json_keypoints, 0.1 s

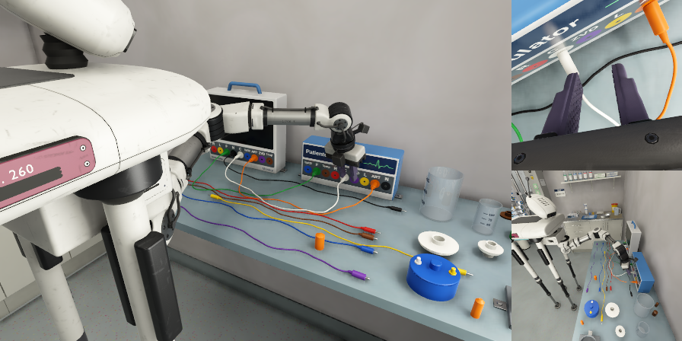R 846 -235 82, 37 -10 -92, -26 -97 -1, 30. Base. Camera -103 -472 535, 77 47 -42, 51 -86 -2
{"arm": {"points": [801.2, -224.0, 192.7, 852.4, -211.4, 82.0, 839.5, -259.5, 81.8]}, "base": [0.0, 0.0, 0.000]}

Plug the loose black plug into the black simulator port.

{"arm": {"points": [795.3, -235.2, 192.6, 851.4, -223.6, 82.1, 823.8, -284.1, 81.7]}, "base": [-0.1, 0.0, 0.000]}
